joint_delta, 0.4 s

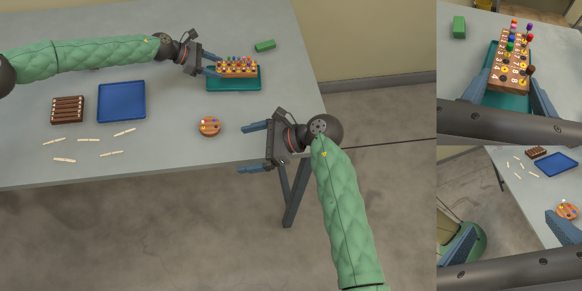R joints 77 25 -75 76 -46 82 -78, 827 66 197, -51 70 -50, 81 59 0, 110. L joints 92 44 -118 61 -3 30 -88, 1075 393 62, 60 -64 -48, -73 -68 0, 60. Torso joints 638. Camera 407 -262 1074, 37 37 -85, 68 -73 -2

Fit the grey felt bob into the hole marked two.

L477498516490502501485490
